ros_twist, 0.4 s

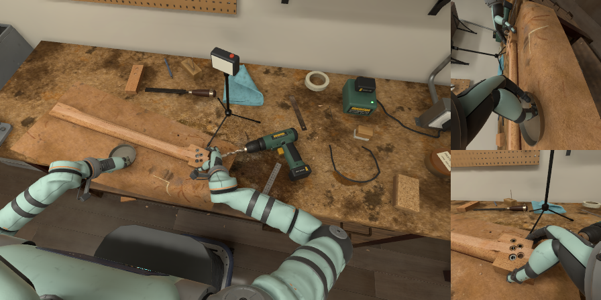R 423 -39 26, 16 69 -71, 97 -23 1, 67, tips 12 0 105, 18 79 106, 3 79 105. L 357 238 19, 40 25 -88, -54 84 -1, 7, tips 13 -25 104, 13 -53 105, 5 -36 62. Base. Camera 119 -211 750, 44 12 -89, 20 -98 -4

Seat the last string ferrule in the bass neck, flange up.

right_twist: {linear: {x: 0.000, y: 0.000, z: 0.000}, angular: {x: 0.00, y: 0.00, z: 0.00}}
right_gripper: {position: 0.052}
right_thumb: {thumb_x: 0.000, thumb_y: 0.000, thumb_z: 0.000}
right_index: {index_x: 0.000, index_y: 0.000, index_z: 0.000}
right_middle: {middle_x: 0.000, middle_y: 0.000, middle_z: 0.000}
left_twist: {linear: {x: 0.000, y: 0.001, z: -0.003}, angular: {x: 0.00, y: 0.00, z: 0.00}}
left_gripper: {position: 0.001}
left_thumb: {thumb_x: 0.000, thumb_y: -0.013, thumb_z: 0.000}
left_index: {index_x: 0.002, index_y: 0.010, index_z: -0.001}
left_middle: {middle_x: 0.000, middle_y: 0.000, middle_z: 0.000}
cmd_vel: {linear: {x: 0.000, y: 0.000}, angular: {z: 0.000}}
